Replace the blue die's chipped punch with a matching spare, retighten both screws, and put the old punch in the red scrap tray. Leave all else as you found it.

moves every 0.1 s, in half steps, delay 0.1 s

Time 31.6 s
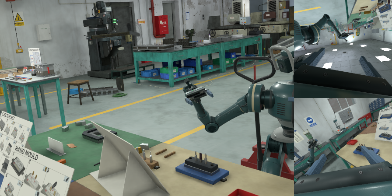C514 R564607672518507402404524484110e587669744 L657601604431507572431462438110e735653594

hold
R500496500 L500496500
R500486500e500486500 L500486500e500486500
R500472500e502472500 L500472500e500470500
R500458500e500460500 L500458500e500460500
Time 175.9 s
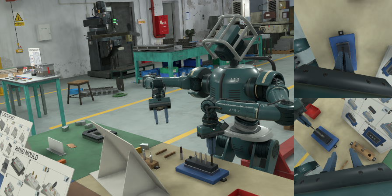C514 R507625639503579438400500495040e494591746 L557646583500600500406500465005e626599555

L498500499500590500500
L498500499500610500500
L498500499500610500500
L498500499500610500500e500496500
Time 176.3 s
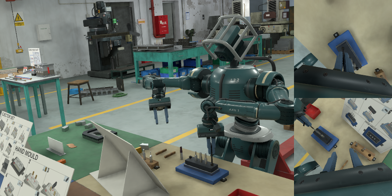C514 R507625639503579438400500495040e494592746 L557646583500600500404500527005e626598555

L497500501500610500500
L499500502500610500500
L499500502500610500500e497494501
L499500502500612500500
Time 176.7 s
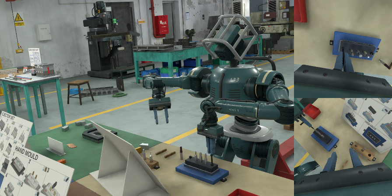C514 R507625639503579438400500495040e494591746 L557646584500600500453500588005e626597555

L500500500502610501500
L500500500502610501500
L500500500500610500500
L499500502499610502500e497494501
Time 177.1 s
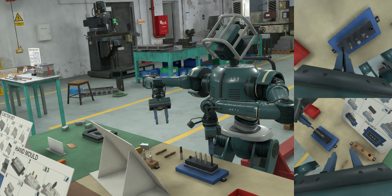C514 R507625639503579438400500495040e494591746 L557646584500600501523499597005e626597555

L502500501499610502500
L502500501500612500500
L500500500500612500500
L500500500500610500500
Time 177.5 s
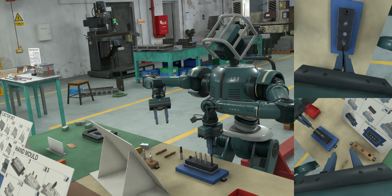C514 R507625639503579438400500495040e494591746 L557647584500600500592500540005e626597555

L500500500500610500500e504494498
L500500500500610500500
L501500498500610500500
L501500498500610500500
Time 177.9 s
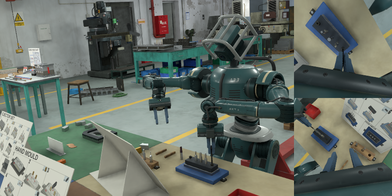C514 R507625639503579438400500495040e494592746 L557647584501600500592499460005e626596555

L501500498499610502500e503494499
L501500498500610500500
L501500498500610500500
L501500498500610500500
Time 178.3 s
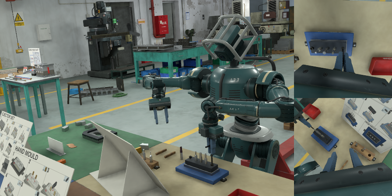C514 R507625639503579438400500495040e494592746 L558647584500600500534500406005e627596554

L501498498500602500500
L498494499500558500500
L500488500500504500500
L500488500500448500500e497488501
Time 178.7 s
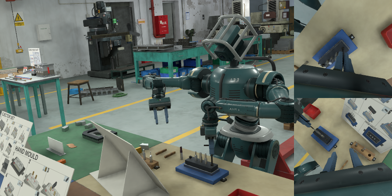C514 R507625639503579438400500495040e494592746 L558646584500600500480500402005e627596554

L500496500500410500500e497490501
L498500499500394500500
L500500500500392500500
L500498500500392500500
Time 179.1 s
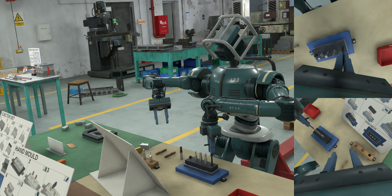C514 R507625639503579438400500495040e494592746 L558645584500600500543500410005e627595554

L500500500498392499500
L498500499498392499500e495496501
L498500499500392500500
L500500500499392502500
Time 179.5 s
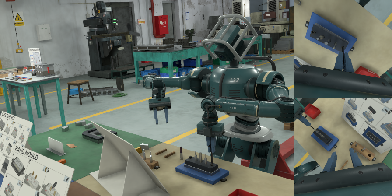C514 R507625639503579438400500495040e494592746 L557645583500600500591500459005e626595554

L501500498500390500500
L500500500500390500500e500500500
L500500500500392500500
L500500500500392500500
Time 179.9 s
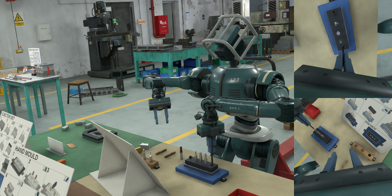C514 R507625639503579438400500495040e494591746 L557645583500600500588500547005e627596554

L500500500500392500500e497498501
L500500500500390500500
L500500500500390500500
L500500500500392500500e500500500
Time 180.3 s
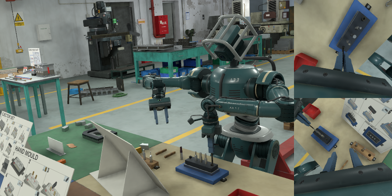C514 R507625639503579438400500495040e494592746 L557645583500600500527500596005e627596554

L500500500500392500500
L500500500500392500500
L500500500500392500500e500500500
L500500500500390500500
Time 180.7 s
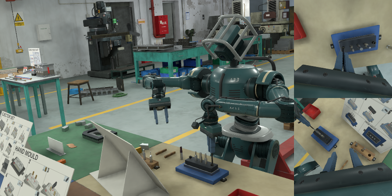C514 R507625639503579438400500495040e494591746 L557645583500600500449500586005e627596555

L500500500500390500500
L500500500500392500500e497498501
L500498500500392500500
L500498500500392500500
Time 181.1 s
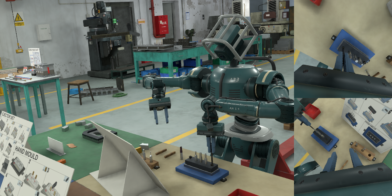C514 R507625639503579438400500495040e494592746 L557645583500600500403500523005e627596554

L500500500500398500500
L500502500500436500500
L500504500500476500500
L500508500
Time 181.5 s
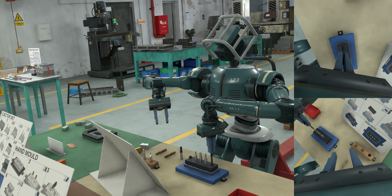C514 R507625639503579438400500495040e494592746 L557645583500600500406500465005e627597555

L500510500
L500508500
hold
L500500500
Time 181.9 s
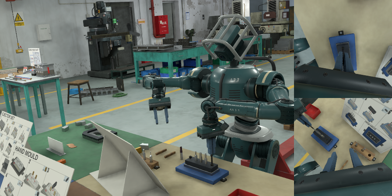C514 R507625639503579438400500495040e494592746 L557647583500600500407500464005e627598555

hold
L500500500500506500500
L500500500500542500500e497492501
L498500499500580500500
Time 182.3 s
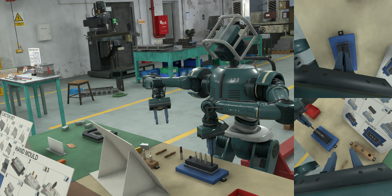C514 R507625639503579438400500495040e494591746 L557647583500600500403500477005e627597555

L498500499500598500500
L498500499500600500500
L497500501500602500500
L499500502500602500500e497492501
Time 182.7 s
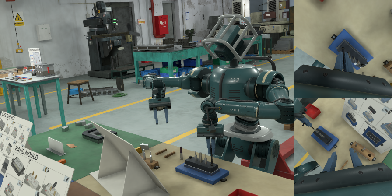C514 R507625639503579438400500495040e494591746 L557647583500600500412500548005e626597555

L499500502499602502500
L500500500499602502500
L500500500500602500500
L500500500501602498500
